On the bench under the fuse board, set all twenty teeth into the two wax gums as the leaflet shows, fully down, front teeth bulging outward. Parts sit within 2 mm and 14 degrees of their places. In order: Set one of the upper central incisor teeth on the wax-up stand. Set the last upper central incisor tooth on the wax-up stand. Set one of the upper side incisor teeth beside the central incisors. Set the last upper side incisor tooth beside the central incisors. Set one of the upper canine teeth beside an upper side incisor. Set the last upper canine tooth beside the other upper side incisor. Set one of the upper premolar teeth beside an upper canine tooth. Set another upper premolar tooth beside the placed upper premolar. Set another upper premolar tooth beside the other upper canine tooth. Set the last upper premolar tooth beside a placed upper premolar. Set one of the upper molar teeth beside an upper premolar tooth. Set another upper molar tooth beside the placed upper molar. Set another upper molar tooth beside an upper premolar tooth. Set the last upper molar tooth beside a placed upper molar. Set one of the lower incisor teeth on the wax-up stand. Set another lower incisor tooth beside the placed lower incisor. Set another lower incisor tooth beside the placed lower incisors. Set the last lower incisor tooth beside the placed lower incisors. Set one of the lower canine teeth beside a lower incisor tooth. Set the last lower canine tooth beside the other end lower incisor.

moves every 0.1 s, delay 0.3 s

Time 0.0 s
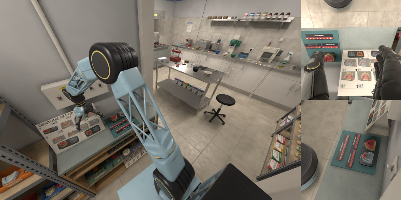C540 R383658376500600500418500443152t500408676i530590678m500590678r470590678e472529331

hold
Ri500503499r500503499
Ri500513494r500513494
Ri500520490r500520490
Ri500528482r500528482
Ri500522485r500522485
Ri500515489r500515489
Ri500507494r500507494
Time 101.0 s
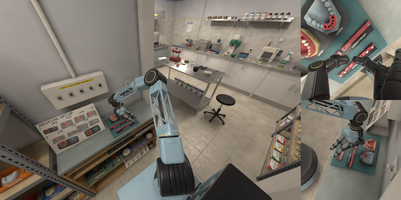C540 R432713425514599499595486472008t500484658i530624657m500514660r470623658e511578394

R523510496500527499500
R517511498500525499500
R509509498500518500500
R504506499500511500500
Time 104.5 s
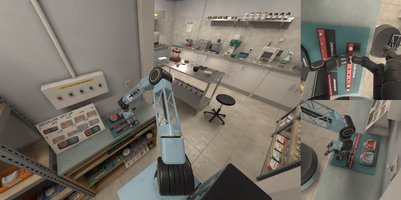C540 R446720422511599492563487423003t500486658i530598675m500512660r470601674e517574393

R462485514500469498500r500497501
R457489515501468498500r500497501
R458492516502468498500
R457494517502468498500
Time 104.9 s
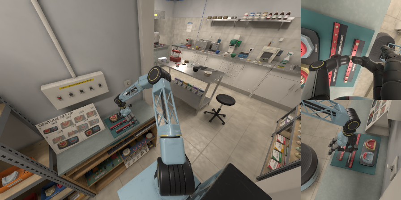C540 R436712426515599496582485445003t500486658i530594676m500512660r470596676e510576393

R458496518502468499500
R458499519502468499500
R461501519502468499500
R469504517503471500500
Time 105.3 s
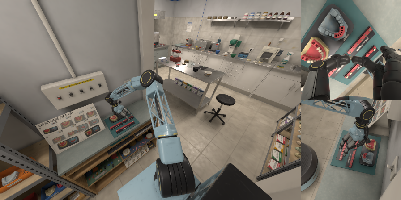C540 R418709433518598505598483490003t500486658i530594676m500512660r470594676e498583394

R479505514503475501500
R488504510502483501500
R493504506501490501500
hold
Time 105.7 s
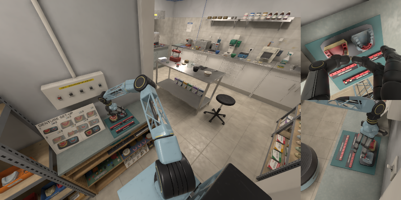C540 R404710441514598515593481533003t500486658i530594676m500512660r470594676e491591395

R500500501501499500500
hold
hold
hold
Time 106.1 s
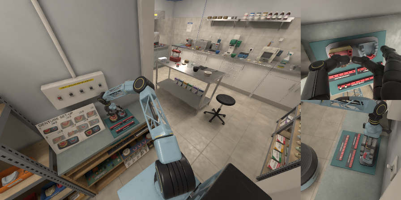C540 R400711443512598517587482545003t500486658i530594676m500512660r470594676e490592395

hold
hold
R500503500
R500506501
R500506501
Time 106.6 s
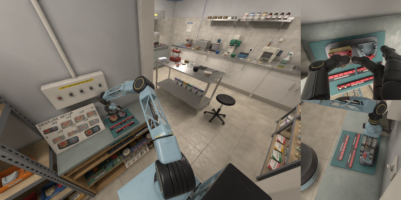C540 R400711444512598518587481545003t500486658i530594676m500512660r470594676e490592395

R500504500
hold
hold
hold
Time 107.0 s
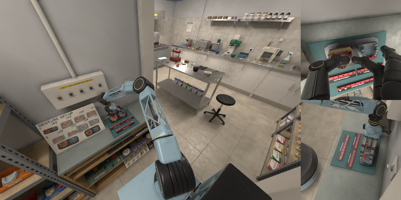C540 R401713444512598518587481545003t500486658i530594676m500512660r470594676e489593396

R501502500
R501503500
R500503500
R500502499
R500503499
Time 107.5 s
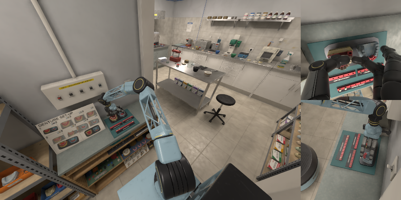C540 R401714444512598518587481545003t500486658i530594676m500512660r470594676e489594396

R501503500
hold
hold
hold
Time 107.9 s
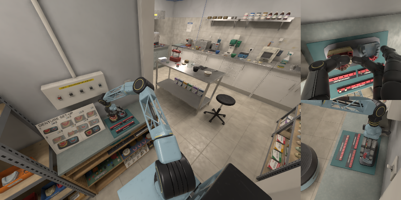C540 R400715444512598518587481545003t500486658i530594676m500512660r470594676e489594396

hold
hold
R500501500500501500500t500502499m500497499
Rt500501500m500499500
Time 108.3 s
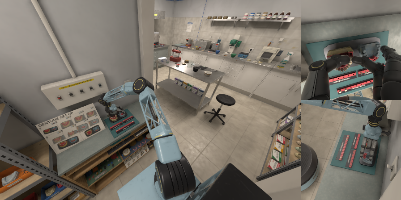C540 R401715444512598518587481545003t500486658i530594676m500512660r470594676e489594396

R500500500500501500500t500499500m500501500
hold
Rt500498500m500502500
Rt500498500m500502500
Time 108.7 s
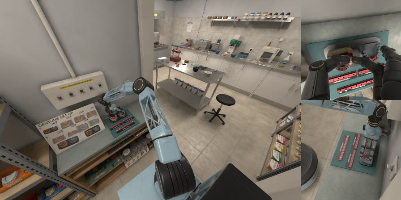C540 R400715444512598518588481544003t500486658i530594676m500512660r470594676e489595396

R500495500t500495500m500504500
R502489499500502500500t500498500m500500499
R513489496500509500500t500500501i500511494m500499500r500511494
R525494491499518501500t500502500i500520489r500517491
